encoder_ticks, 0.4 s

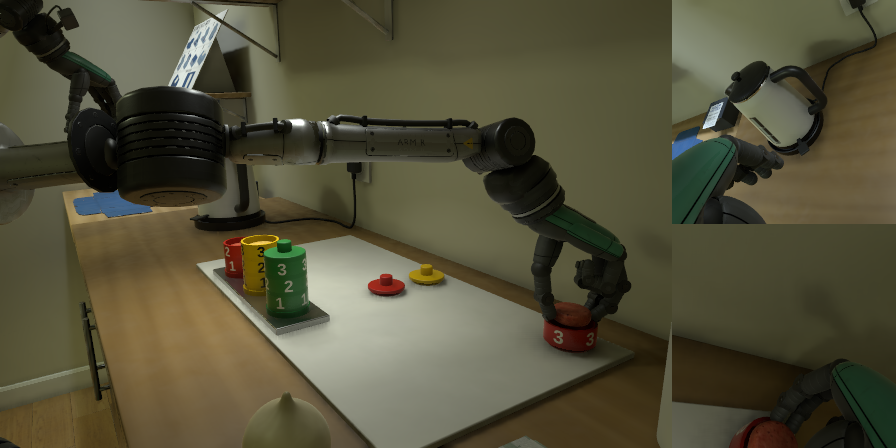R joints -59 111 47 32 99 -50 22, 471 -804 54, -1 -1 -100, 53 -84 0, 36, tips 15 19 124, 23 70 126, 6 69 125, -10 41 59, -22 41 53. L joints 121 29 -74 107 81 -102 75, 452 20 272, 0 0 -100, -100 0 0, 96, tips 15 12 123, 21 -106 124, 4 -106 125, -13 -107 122, -28 -104 102. Torso joints 224. Base. Camera -149 -856 305, 83 51 -24, 51 -86 -4
1377,3308,2584,2415,3171,1474,2298,36,15,19,124,23,70,126,6,69,125,-10,41,59,-22,41,53,3429,2379,1209,3261,2966,884,2899,96,15,12,123,21,-106,124,4,-106,125,-13,-107,122,-28,-104,102,224,0,0,2048

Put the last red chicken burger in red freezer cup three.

1380,3306,2584,2418,3168,1474,2299,45,14,13,124,22,73,127,7,73,126,-10,42,59,-22,41,53,3429,2379,1210,3262,2966,884,2899,96,15,12,123,21,-106,124,4,-106,125,-13,-107,122,-28,-104,102,224,0,0,2048
